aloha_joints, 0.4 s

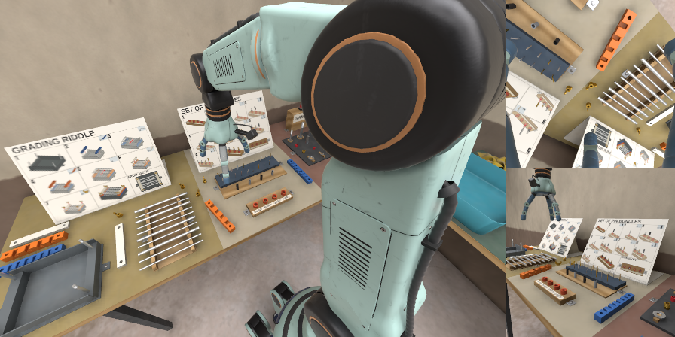R joints 5 3 97 1 71 -95, 419 -32 258, 0 0 -100, 0 100 0, 142, tips 0 -82 147, 71 41 147, -71 41 147. Torso joints 237. Base. Camera 38 159 638, 56 -44 -71, -62 -79 0
[0.079, 0.046, 1.698, 0.014, 1.232, -1.653, 1.00, 0.000, -0.082, 0.147, 0.071, 0.041, 0.147, -0.071, 0.041, 0.147, 0.237, 0.000, 0.000, 0.000]

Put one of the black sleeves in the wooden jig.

[0.075, 0.045, 1.698, 0.012, 1.232, -1.648, 1.00, 0.000, -0.082, 0.147, 0.071, 0.041, 0.147, -0.071, 0.041, 0.147, 0.237, -0.002, -0.023, 0.000]
